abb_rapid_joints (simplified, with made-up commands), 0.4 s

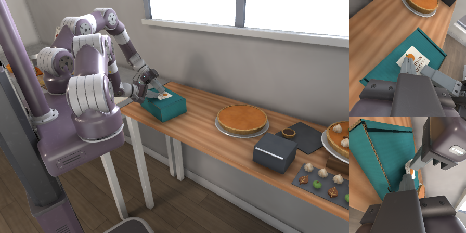R joints -62 61 30 62 79 -53 -119, 466 207 97, 88 -1 -48, 48 -1 88, 0. L joints 25 56 19 80 -114 -52 44, 520 227 99, 27 -67 -69, -85 -51 16, 0. Torso joints 830. Base. Camera -82 -809 675, 46 71 -53, 81 -58 -9
T_ROB_R: MoveAbsJ [-62.2,60.8,30.4,62.4,79.3,-52.7,-119.2], v10, fine, tool0;
T_ROB_R: g_MoveTo 0.1;
T_ROB_L: MoveAbsJ [24.9,56.4,19.1,80.2,-113.7,-51.8,43.9], v10, fine, tool0;
T_ROB_L: g_MoveTo 0.0;
Set_torso [830.4];
Set_base [0.0,0.0,0.0];

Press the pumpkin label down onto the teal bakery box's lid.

T_ROB_R: MoveAbsJ [-62.2,61.1,30.2,62.1,79.6,-52.6,-119.6], v10, fine, tool0;
T_ROB_R: g_MoveTo 12.1;
T_ROB_L: MoveAbsJ [24.9,57.3,19.0,79.4,-113.6,-51.7,43.8], v10, fine, tool0;
T_ROB_L: g_MoveTo 4.9;
Set_base [0.1,-0.1,0.0];
